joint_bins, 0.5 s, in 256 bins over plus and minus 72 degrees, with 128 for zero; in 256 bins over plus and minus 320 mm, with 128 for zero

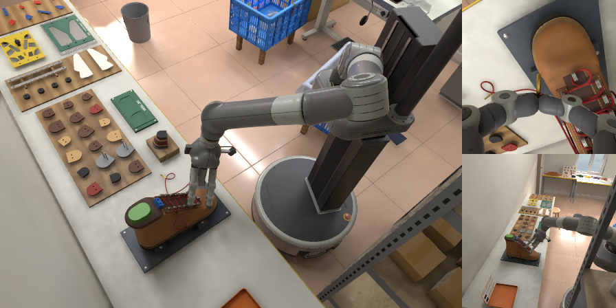R joints -63 62 -66 106 -79 -62 70, 648 186 132, 27 13 -95, 4 99 15, 0, tips 0 -12 158, 30 112 167, 0 8 160, -30 109 169. Torso joints 866. Base. Camera 701 771 1128, -16 -55 -82, -98 21 5

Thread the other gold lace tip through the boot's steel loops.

145 112 118 127 130 125 145 0 128 128 128 128 128 128 128 128 128 128 128 128 128 128 128 128
